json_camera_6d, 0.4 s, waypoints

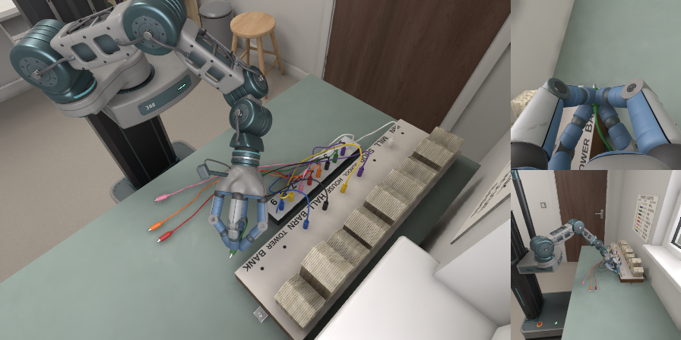R -42 149 613, -13 99 -7, 9 9 99, 6, tips 0 -10 154, 8 0 153, 0 15 156, -16 0 156. Camera 1404, -5 -60 -80
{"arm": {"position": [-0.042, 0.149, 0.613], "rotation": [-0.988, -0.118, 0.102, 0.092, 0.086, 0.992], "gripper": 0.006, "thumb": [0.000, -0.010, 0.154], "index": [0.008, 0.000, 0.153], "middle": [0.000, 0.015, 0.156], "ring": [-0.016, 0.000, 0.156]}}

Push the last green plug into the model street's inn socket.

{"arm": {"position": [-0.039, 0.117, 0.585], "rotation": [-0.974, -0.169, 0.151, 0.157, -0.025, 0.987], "gripper": 0.000, "thumb": [0.000, 0.004, 0.146], "index": [-0.013, 0.000, 0.137], "middle": [0.000, -0.015, 0.136], "ring": [0.014, 0.000, 0.136]}}
